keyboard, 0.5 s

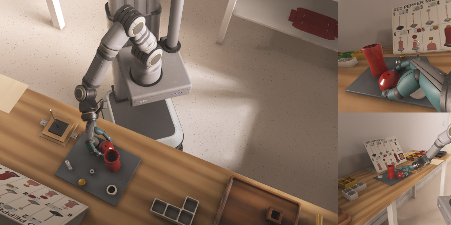R -139 1241 493, 69 58 -44, -54 0 -84, 46, tips 13 9 104, 20 67 105, 6 68 105. Base. Camera 1265, 7 88 46, 100 -8 0

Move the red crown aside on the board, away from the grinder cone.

> z16 thumb -1 -21 2 index 0 17 1 middle 0 17 2
